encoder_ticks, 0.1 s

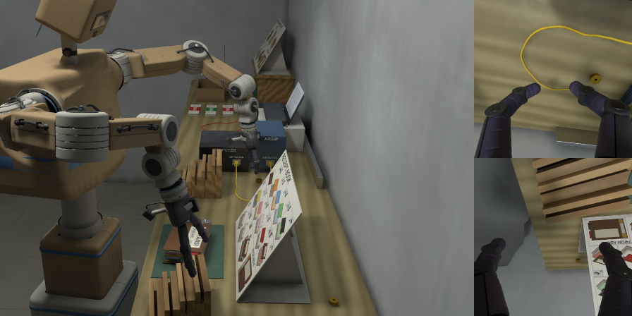R joints 106 43 -110 120 -71 -14 74, 421 -272 202, 34 1 -94, -2 100 0, 126, tips 0 -72 146, 0 72 147. L joints 98 51 -126 75 -54 7 48, 457 475 104, 16 2 -99, -37 93 -4, 38, tips 0 30 146, 0 -24 146. Torso joints 550. Base. Camera 656 -1295 859, -14 92 -37, 99 16 2
3257,2534,801,3412,1237,1888,2895,126,0,-72,146,0,72,147,3161,2630,620,2899,1431,2124,2596,38,0,30,146,0,-24,146,550,0,0,2048

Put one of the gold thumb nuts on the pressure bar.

3257,2534,801,3412,1237,1887,2895,126,0,-72,146,0,71,147,3112,2679,626,2900,1491,2031,2638,39,0,28,147,0,-28,147,550,0,0,2048
